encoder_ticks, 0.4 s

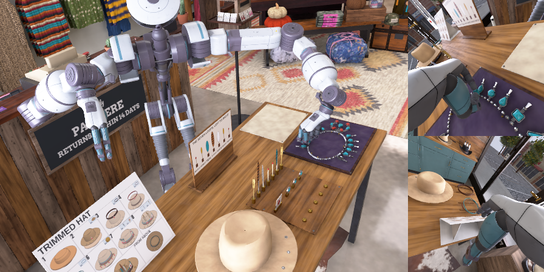R joints 96 59 -46 110 -115 94 -140, 719 -325 389, 0 0 -100, 100 0 0, 119, tips 21 -14 152, 30 130 154, 6 130 155. L joints 108 82 -105 86 129 -65 -89, 580 574 44, -1 2 -100, -21 98 3, 1, tips 24 -42 133, 27 -73 136, 9 -55 85. Torso joints 479. Base. Camera 1797 -195 1067, -81 17 -56, 27 96 -10
3139,2714,1529,3303,736,3117,457,119,21,-14,152,30,130,154,6,130,155,3273,2976,854,3022,3516,1313,1034,1,24,-42,133,27,-73,136,9,-55,85,479,0,0,2048

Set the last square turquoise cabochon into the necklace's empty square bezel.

3138,2714,1529,3302,736,3116,457,119,21,-14,152,30,130,154,6,130,155,3243,2839,885,2751,3572,1267,989,0,25,-46,132,28,-69,134,9,-55,85,479,0,0,2048
